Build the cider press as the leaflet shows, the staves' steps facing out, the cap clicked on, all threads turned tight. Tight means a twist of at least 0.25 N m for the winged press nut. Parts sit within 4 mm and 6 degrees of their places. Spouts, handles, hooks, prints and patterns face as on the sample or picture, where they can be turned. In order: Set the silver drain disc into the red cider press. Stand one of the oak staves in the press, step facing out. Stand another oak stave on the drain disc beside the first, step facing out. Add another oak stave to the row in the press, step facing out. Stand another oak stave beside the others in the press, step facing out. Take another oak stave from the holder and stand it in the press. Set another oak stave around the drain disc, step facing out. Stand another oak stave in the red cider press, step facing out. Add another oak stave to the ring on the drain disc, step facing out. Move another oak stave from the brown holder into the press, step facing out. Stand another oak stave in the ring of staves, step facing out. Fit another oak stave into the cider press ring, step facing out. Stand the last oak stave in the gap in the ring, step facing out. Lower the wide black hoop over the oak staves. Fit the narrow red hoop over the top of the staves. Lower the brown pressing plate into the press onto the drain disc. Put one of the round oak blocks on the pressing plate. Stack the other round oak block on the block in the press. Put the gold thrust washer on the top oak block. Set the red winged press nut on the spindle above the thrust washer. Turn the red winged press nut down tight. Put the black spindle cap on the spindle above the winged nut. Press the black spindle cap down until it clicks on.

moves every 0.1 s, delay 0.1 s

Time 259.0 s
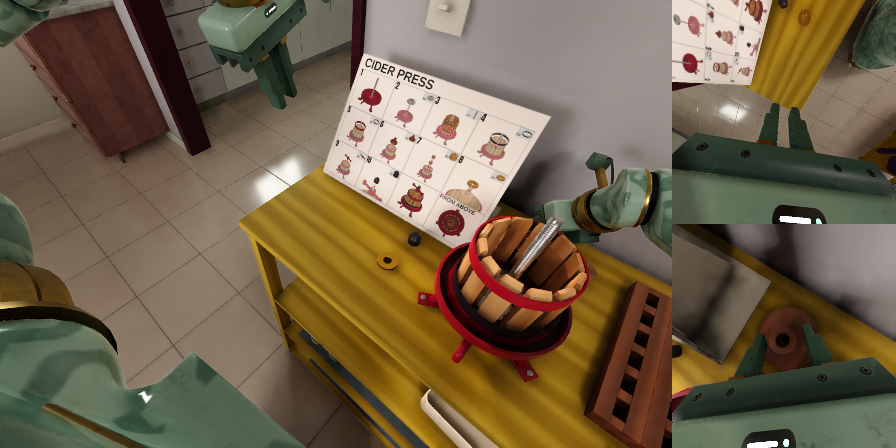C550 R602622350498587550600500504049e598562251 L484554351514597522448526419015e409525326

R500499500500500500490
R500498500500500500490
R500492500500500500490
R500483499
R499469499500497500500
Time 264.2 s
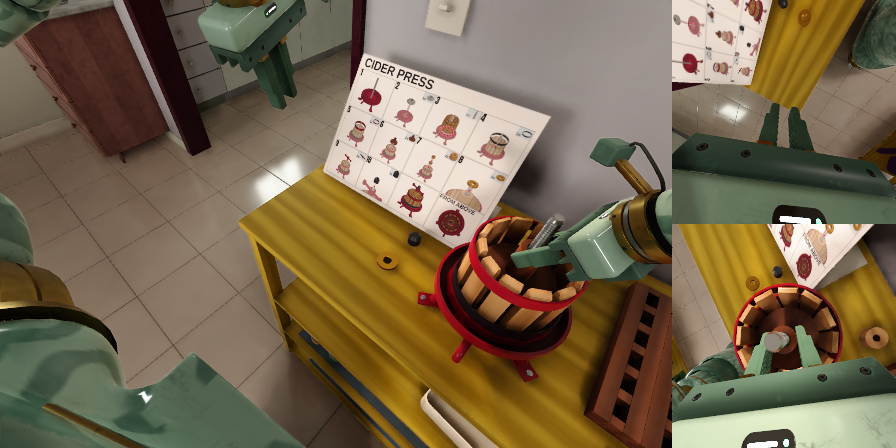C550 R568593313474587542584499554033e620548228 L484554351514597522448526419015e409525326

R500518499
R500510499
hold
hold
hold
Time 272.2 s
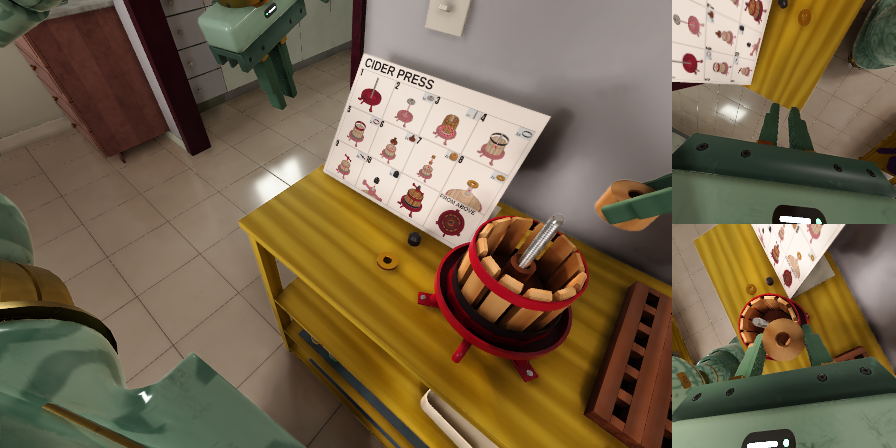C550 R582565311474587542584500554049e623535223 L484554351514597522448526419015e409525326

R474501503
R471502503
R475504503
R482507502
R491508500
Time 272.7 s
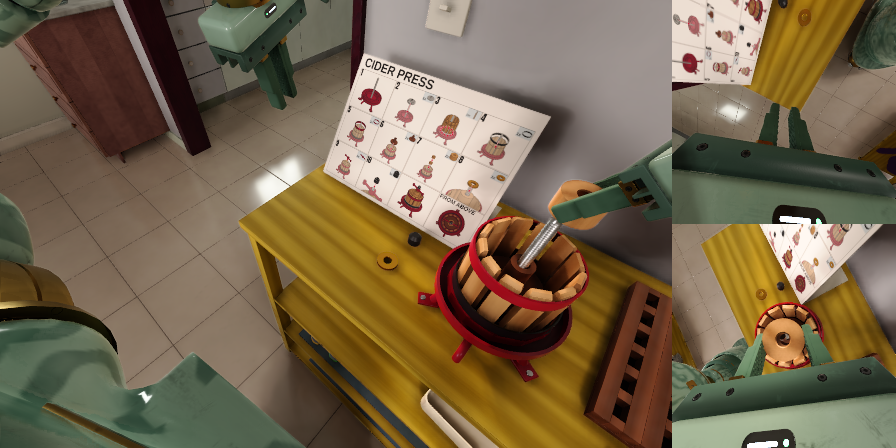C550 R570567313474587542584499554049e620535229 L484554351514597522448526419015e409525326

R497509499
R500509500
R500507500
R500504499
hold
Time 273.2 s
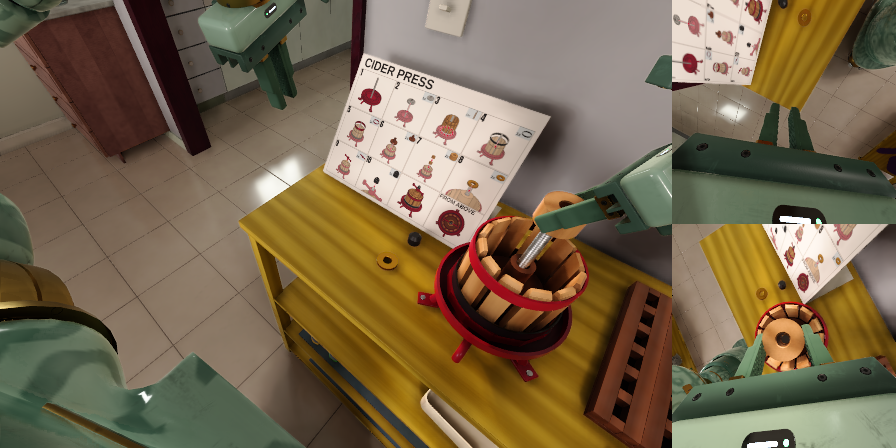C550 R568572313474587542584500554049e620538230 L484554351514597522448526419015e409525326

hold
hold
R500514500
R500529500
R500535499
R500534499
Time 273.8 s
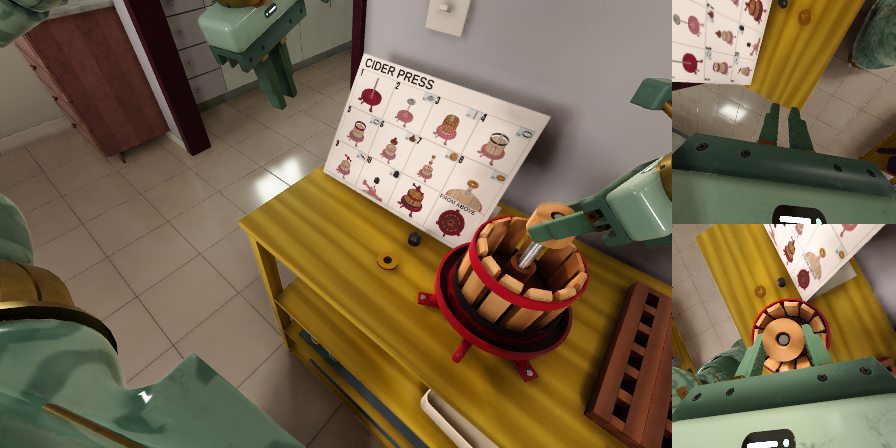C550 R568578314474587542584500554049e620541229 L484554351514597522448526419015e409525326

R499530499
R499525499
R500517499
R500509499
hold
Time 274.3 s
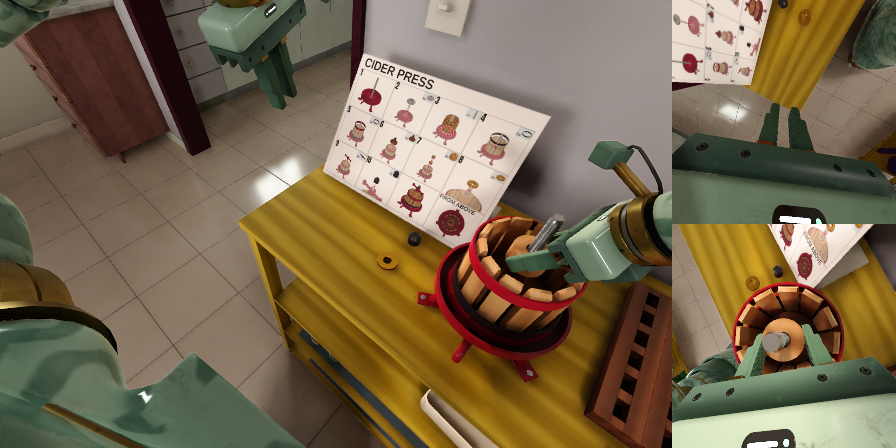C550 R568593313474587542584499554049e620549228 L484554351514597522448526419015e409525326

hold
hold
R500500500500500499517
hold
hold
hold
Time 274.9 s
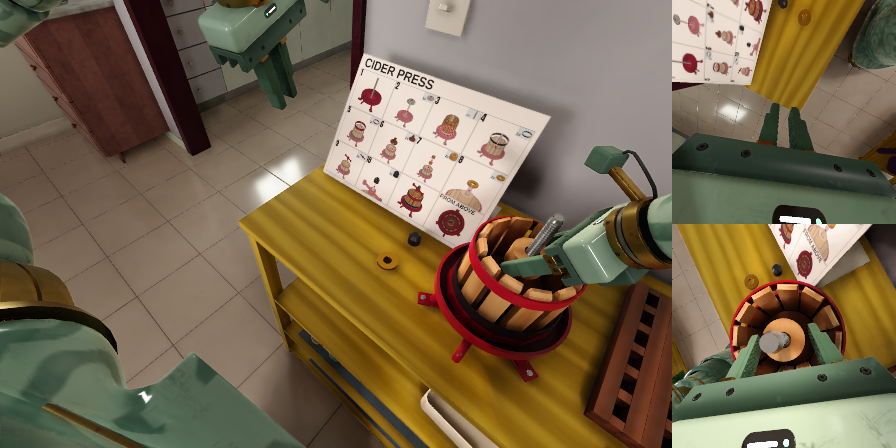C550 R568594313474587542584499554066e620550228 L484554351514597522448526419015e409525326

hold
hold
R501493497
R502485494
R506476489499502500500
R510471483497504500500
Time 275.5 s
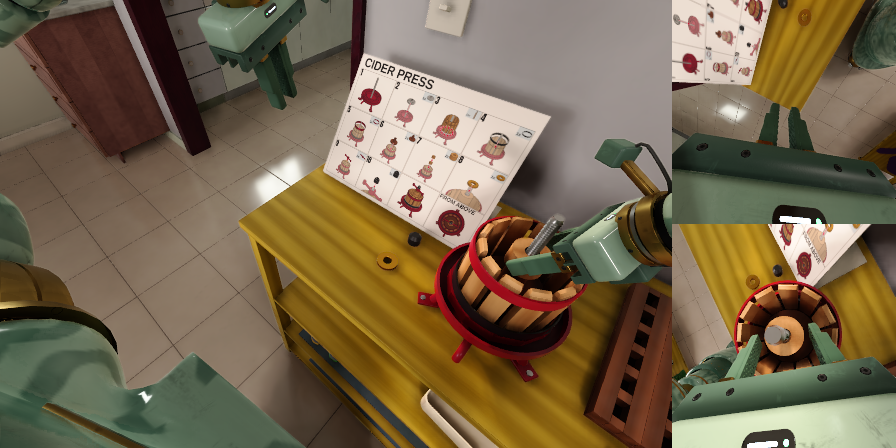C550 R569590312475587542585499553066e620548227 L484554351514597522448526419015e409525326

R518474474494507500500
R528483467492510500500
R536496466491511500500
R540508467491511499500
R542516469491511499500
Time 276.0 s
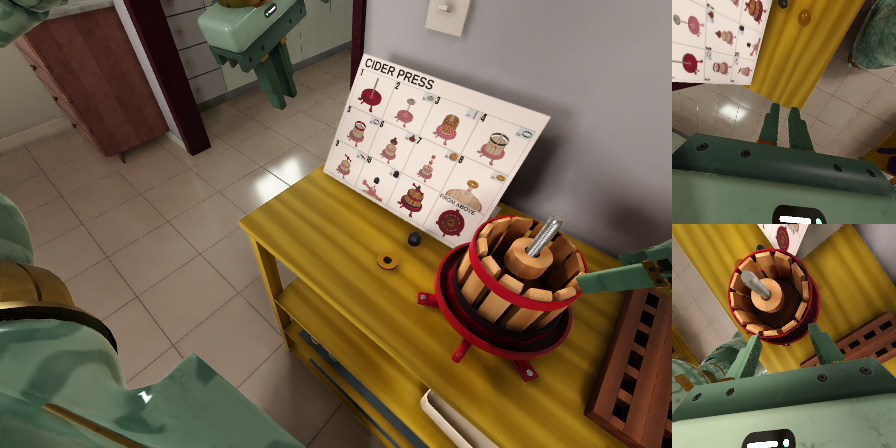C549 R583581297481592535592504539066e625541215 L484554351514597522448526419015e409525326

R543519471491511499500
R543520472491511498500
R542520472492511498500
R542519472493511498500
R542519472492511498500
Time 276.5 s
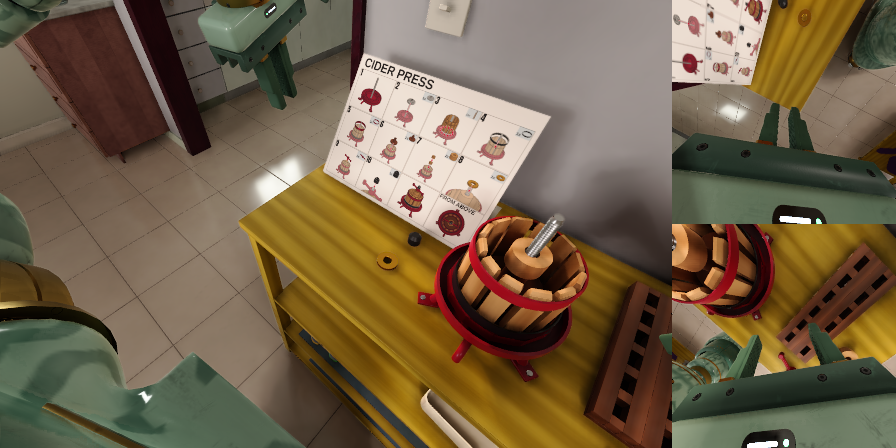C550 R605592281489596524598507518066e628542199 L484554351514597522448526419015e409525326

R542520472492511498500
R541520472492511498500
R541520472492511498500
R541521473492511498500
R540524473492511498500
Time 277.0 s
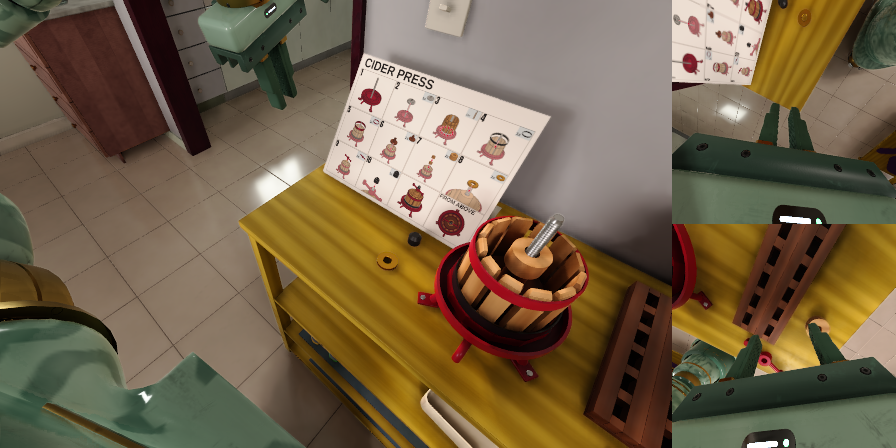C550 R628603266495599512600505497066e628543188 L484554351514597522448526419015e409525326

R536528476492512498500
R523532484494511498500
R510534492495508497500
R503526497497504498500
R500516499
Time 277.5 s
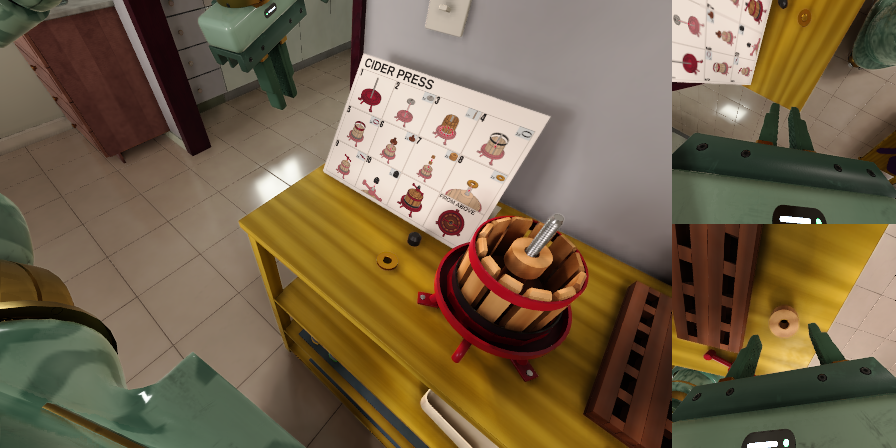C550 R641619257499600500598501479066e628547187 L484554351514597522448526419015e409525326

R500507500
R500503500
hold
R499500500
hold
hold
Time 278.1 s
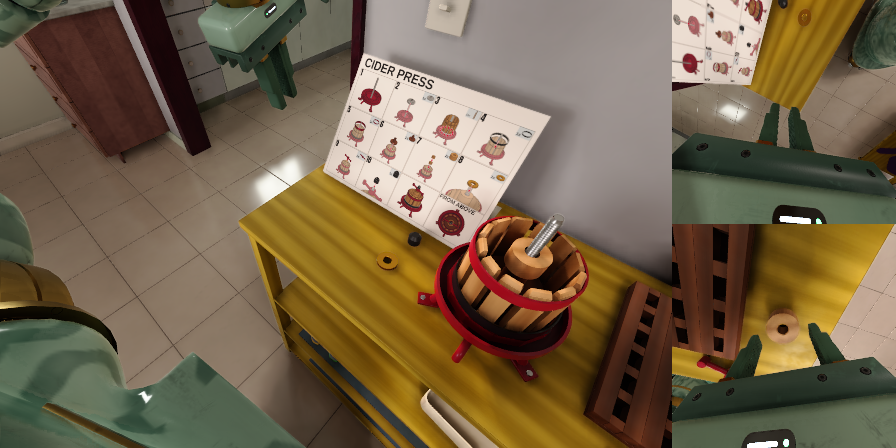C550 R641622257500600500598500479066e628549188 L484554351514597522448526419015e409525326

hold
R499506500
R498513500
R498519500
R499521500
R500517500
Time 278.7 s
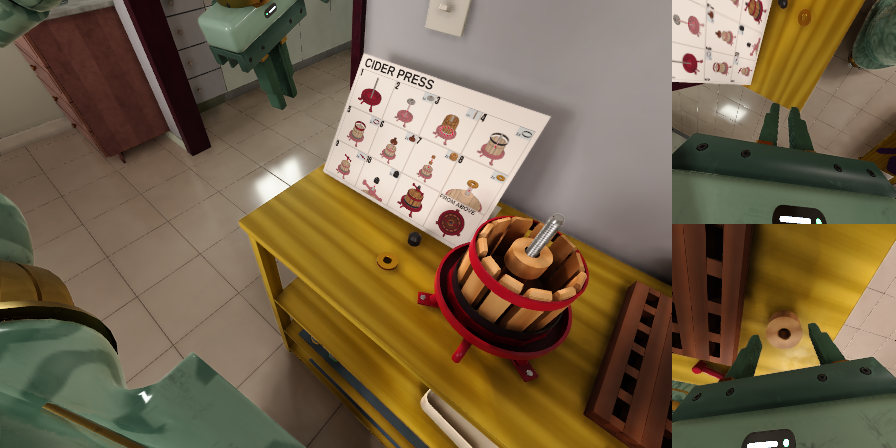C550 R640627257500600500598500479066e627551189 L484554351514597522448526419015e409525326

R500510500
R499504500
R499501499
hold
hold
